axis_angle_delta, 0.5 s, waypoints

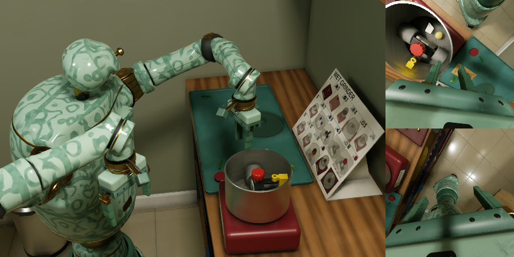R 312 -228 327, 1 0 -100, -29 -96 -1, 110. L 486 172 270, 0 0 -100, -72 69 0, 42. Base. Camera 767 -914 1091, -31 76 -57, 94 34 -6

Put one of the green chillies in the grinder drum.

right position: 0.0 0.0 0.1; rotation: -0.33 0.16 0.93 0.9
left position: -5.0 13.6 -2.5; rotation: 0.01 0.03 1.00 31.2
base: 0.0 0.0 0.0
